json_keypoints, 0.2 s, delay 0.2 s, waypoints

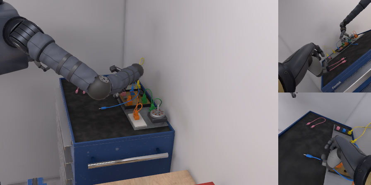R 483 -262 62, -28 18 -94, 52 85 1, 11, tips 18 28 107, 18 66 108, 7 43 74, -10 40 66, -21 39 60. L 367 114 123, 50 -55 -67, -45 50 -74, 8, tips 17 -30 106, 18 -64 108, 6 -43 74, -10 -40 66, -21 -39 60. Base. Camera -522 -1375 841, 65 61 -45, 70 -71 6
{"right": {"points": [516.8, -283.9, 175.2, 474.6, -275.6, 62.1, 490.8, -248.9, 62.3], "thumb": [17.8, 28.4, 106.9], "index": [17.6, 66.0, 108.1], "middle": [6.6, 43.1, 73.6], "ring": [-10.1, 40.4, 66.4], "little": [-21.3, 39.0, 59.5]}, "left": {"points": [307.1, 180.0, 203.0, 360.7, 121.2, 112.0, 373.4, 107.0, 133.2], "thumb": [17.3, -30.2, 106.4], "index": [17.6, -64.2, 107.8], "middle": [6.1, -43.1, 74.0], "ring": [-9.8, -40.2, 66.0], "little": [-21.3, -38.8, 59.6]}, "base": [0.0, 0.0, 0.000]}

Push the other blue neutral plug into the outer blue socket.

{"right": {"points": [514.2, -296.1, 153.3, 456.1, -282.5, 48.0, 470.9, -254.8, 48.1], "thumb": [17.9, 28.2, 106.9], "index": [17.6, 66.0, 108.0], "middle": [6.6, 43.1, 73.7], "little": [-21.0, 38.9, 59.6]}, "left": {"points": [307.3, 180.7, 202.7, 360.6, 122.1, 111.4, 373.7, 107.4, 133.2], "thumb": [17.1, -30.2, 106.6], "index": [17.6, -64.2, 108.5], "middle": [5.8, -43.2, 73.3], "ring": [-9.9, -40.2, 66.0], "little": [-21.1, -38.9, 59.6]}}
